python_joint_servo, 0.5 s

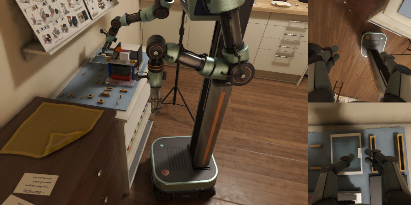R joints 12 30 56 31 -43 89, 542 -529 76, 47 -13 -87, -28 -96 0, 23, tips 0 -21 145, 12 20 147, -12 20 147. L joints -28 8 139 7 -110 96, 253 252 222, 0 0 -100, 0 -100 0, 100, tips 0 60 146, 12 -58 147, -12 -58 147. Torso joints 900. Base. Camera 330 958 789, -8 -77 -63, -100 9 2
right.servo_j([0.208, 0.519, 0.973, 0.547, -0.751, 1.551])
right.gripper.move(0.023)
right.move_thumb(0.000, -0.021, 0.145)
right.move_index(0.012, 0.020, 0.147)
right.move_middle(-0.012, 0.020, 0.147)
left.servo_j([-0.491, 0.140, 2.421, 0.131, -1.924, 1.683])
left.gripper.move(0.100)
left.move_thumb(0.000, 0.060, 0.146)
left.move_index(0.012, -0.058, 0.147)
left.move_middle(-0.012, -0.058, 0.147)
torso.move(0.900)
base.move(0.000, 0.000, 0.000)

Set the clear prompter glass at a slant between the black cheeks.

right.servo_j([0.282, 0.485, 0.815, 0.558, -0.670, 1.458])
right.move_thumb(0.000, -0.020, 0.145)
right.move_index(0.012, 0.019, 0.147)
right.move_middle(-0.012, 0.020, 0.146)
left.servo_j([-0.490, 0.140, 2.420, 0.131, -1.925, 1.682])
left.move_thumb(0.000, 0.059, 0.145)
